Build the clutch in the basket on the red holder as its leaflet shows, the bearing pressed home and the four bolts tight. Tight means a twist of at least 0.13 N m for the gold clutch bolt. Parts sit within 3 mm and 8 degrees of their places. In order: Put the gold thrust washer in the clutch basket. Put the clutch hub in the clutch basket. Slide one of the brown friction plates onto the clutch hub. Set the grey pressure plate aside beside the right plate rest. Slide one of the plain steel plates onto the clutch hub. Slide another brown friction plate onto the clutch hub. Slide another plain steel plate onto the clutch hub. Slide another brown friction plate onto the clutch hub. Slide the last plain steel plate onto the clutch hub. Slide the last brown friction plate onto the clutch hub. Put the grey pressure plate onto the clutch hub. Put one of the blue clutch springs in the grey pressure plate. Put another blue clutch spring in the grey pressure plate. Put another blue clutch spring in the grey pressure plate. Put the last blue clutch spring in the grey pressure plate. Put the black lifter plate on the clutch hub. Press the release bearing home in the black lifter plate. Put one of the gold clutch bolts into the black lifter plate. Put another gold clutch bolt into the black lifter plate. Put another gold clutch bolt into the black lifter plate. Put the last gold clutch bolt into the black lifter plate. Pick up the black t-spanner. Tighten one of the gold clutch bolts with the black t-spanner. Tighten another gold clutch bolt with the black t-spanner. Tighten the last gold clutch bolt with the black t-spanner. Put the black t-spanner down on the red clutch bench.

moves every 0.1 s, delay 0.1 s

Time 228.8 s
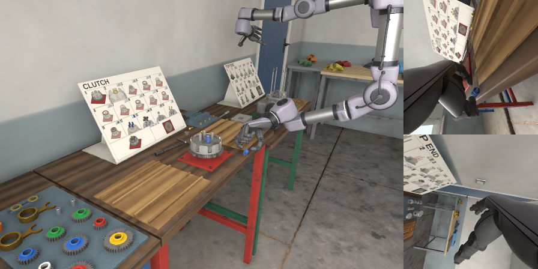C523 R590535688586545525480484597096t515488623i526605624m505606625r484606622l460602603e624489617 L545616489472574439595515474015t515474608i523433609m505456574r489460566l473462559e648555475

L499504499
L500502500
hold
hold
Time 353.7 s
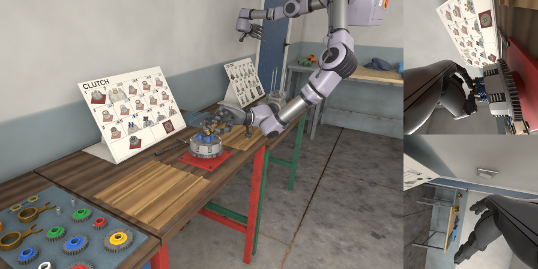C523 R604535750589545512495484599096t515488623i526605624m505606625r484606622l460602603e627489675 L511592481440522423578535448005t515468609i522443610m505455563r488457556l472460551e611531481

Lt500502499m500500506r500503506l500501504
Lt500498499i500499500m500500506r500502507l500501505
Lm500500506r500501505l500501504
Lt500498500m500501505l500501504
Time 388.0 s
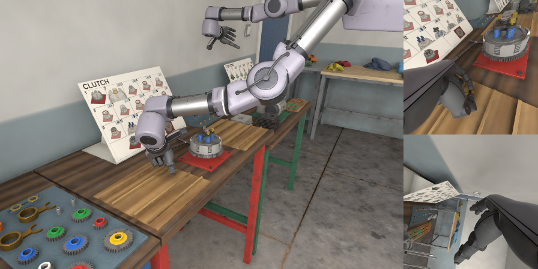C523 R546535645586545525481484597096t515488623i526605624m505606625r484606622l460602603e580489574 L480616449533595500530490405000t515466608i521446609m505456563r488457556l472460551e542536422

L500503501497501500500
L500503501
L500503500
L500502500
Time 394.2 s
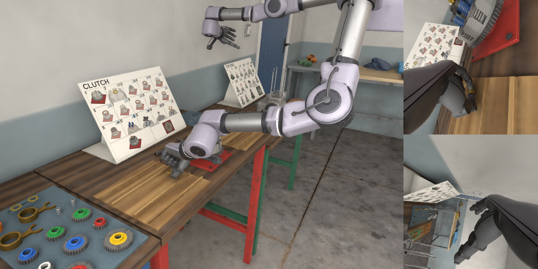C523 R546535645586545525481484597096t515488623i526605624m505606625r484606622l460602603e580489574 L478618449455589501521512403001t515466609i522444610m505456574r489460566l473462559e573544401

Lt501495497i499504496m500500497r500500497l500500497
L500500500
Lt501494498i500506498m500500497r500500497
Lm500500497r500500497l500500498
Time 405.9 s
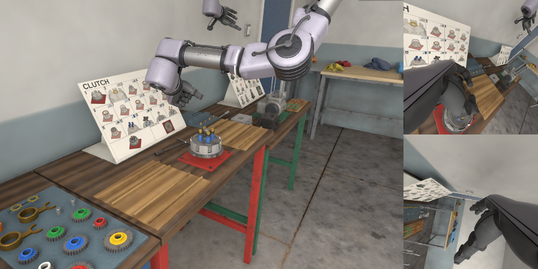C523 R546511645586545525481484597096t515488623i526605624m505606625r484606622l460602603e579464575 L499561478576550541557479420008t516470609i522437610m505457574r489460566l473462559e550518412

R500481500e500483500 L500481500e500480501
R500480500e500480500 L500480500e500479500
R500478500e500478500 L500478500e500479500
R500479500e500479500 L500479500e500479500
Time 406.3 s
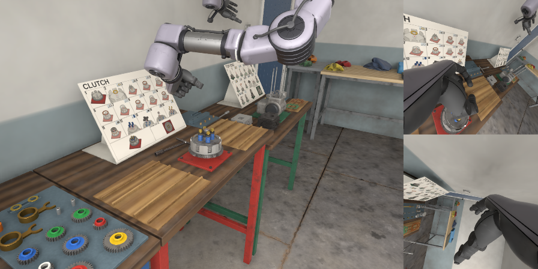C523 R546503645586545525481484597096t515488623i526605624m505606625r484606622l460602603e579456575 L499552478576550541557479420008t516470609i522437610m505457574r489460566l473462559e550509412

R500479500e500478500 L500479500e500479500
R500481500e500482500 L500481500e500480501
R500486500e502494498 L500486500e500481503
R500492500e503502498 L501492500e500487503
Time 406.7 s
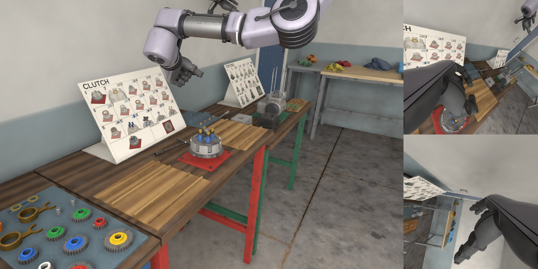C523 R546494645586545525481484597096t515488623i526605624m505606625r484606622l460602603e579447575 L498543478576550541557479420008t516470609i522437610m505457574r489460566l473462559e550500413

hold
hold
hold
R500499500
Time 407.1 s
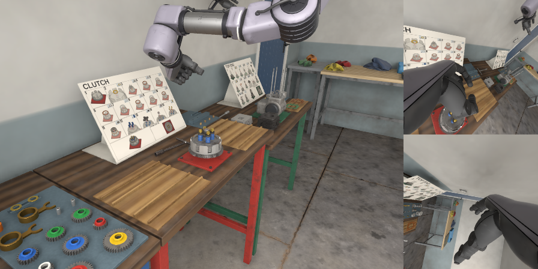C523 R546493645586545525481484597096t515488623i526605624m505606625r484606622l460602603e580447574 L499542478576550541557479420008t516470609i522437610m505457574r489460566l473462559e550497413

hold
L503499498499503501500
L509499494498508504500
L516499489497514508500
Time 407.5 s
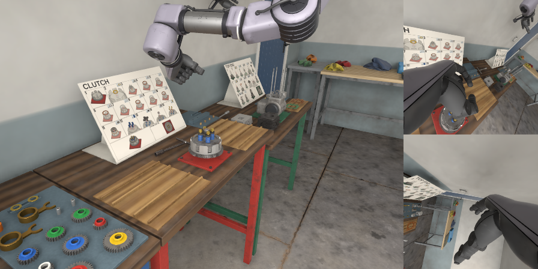C523 R546493645586545525481484597096t515488623i526605624m505606625r484606622l460602603e580447575 L500542478577551538554479419008t516470609i522437610m505457574r489460566l473462559e550497413

L522498485496519511500
L525498483496522512500
L526498482497522513500
L527498482499523513500
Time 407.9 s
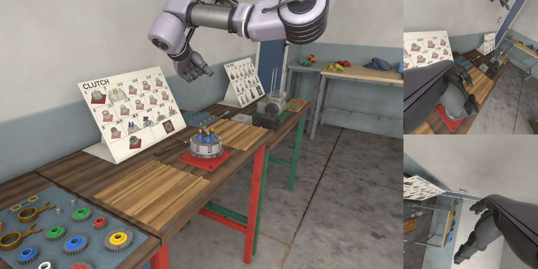C523 R546493645586545525481484597096t515488623i526605624m505606625r484606622l460602603e580447575 L509542470574565514533481408008t516470609i522437610m505457574r489460566l473462559e553497410

L528498482500523513500
L527498483501522513500
L528498481501523513500
L525499483502521511500
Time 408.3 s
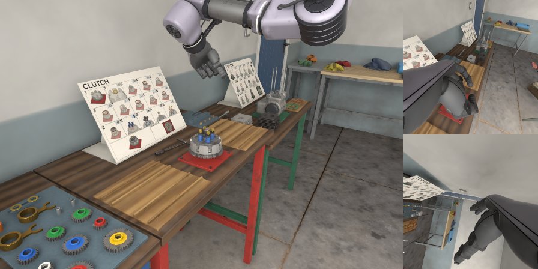C523 R546493645586545525481484597096t515488623i526605624m505606625r484606622l460602603e580447575 L521542461560580491504485401008t516470609i522437610m505457574r489460566l473462559e560497403

L521499486503517509500
L514499490502511506500
L507499495501505502500
hold
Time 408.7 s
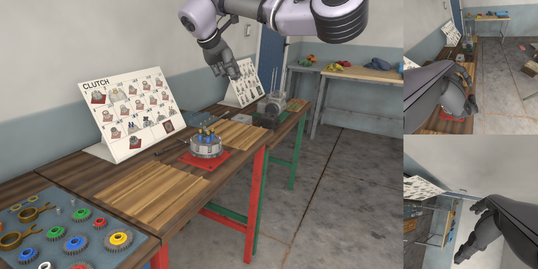C523 R546493645586545525481484597096t515488623i526605624m505606625r484606622l460602603e580447575 L528542456546587481484487402008t516470609i522437610m505457574r489460566l473462559e565495395

hold
hold
B500501498
B502504491
B505508481
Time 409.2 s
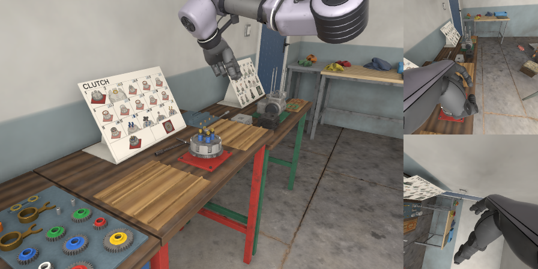C523 R546493645586545525481484597096t515488623i526605624m505606625r484606622l460602603e580447575 L528542456547586481484488402008t516470609i522437610m505457574r489460566l473462559e565495395

L499500500 B508513471
B511518461
B513522451
B515526443
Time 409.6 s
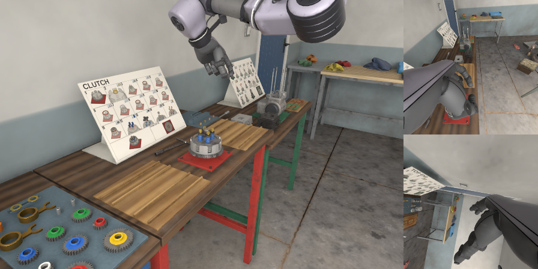C523 R554493649588545518489484598096t515488623i526605624m505606625r484606622l460602603e582447576 L521542462545586478476488404008t516470609i522437610m505457574r489460566l473462559e552495398

B518529435
B520531430
B521532427
B522534422
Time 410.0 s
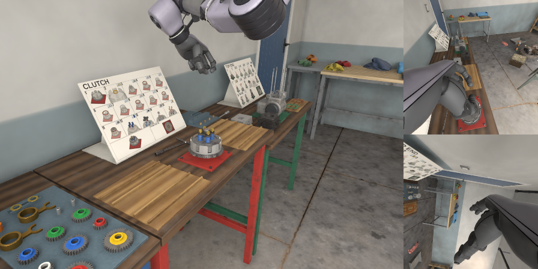C523 R574493655589545501507484598096t515488623i526605624m505606625r484606622l460602603e588447578 L506542477540586469458488410008t516470609i522437610m505457574r489460566l473462559e525495409

B522534420
B522534421
B522534422
B522534422
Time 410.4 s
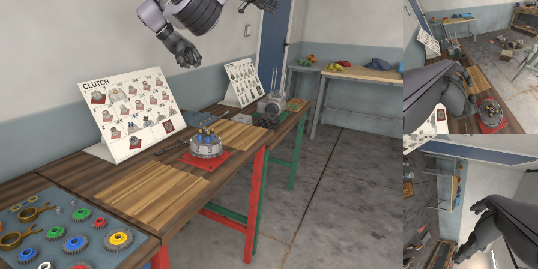C523 R600493657587545480530484594096t515488623i526605624m505606625r484606622l460602603e595447579 L492542500532586461438488422008t516470609i522437610m505457574r489460566l473462559e495495430

B521533426
B519530432
B517526440
B514523448
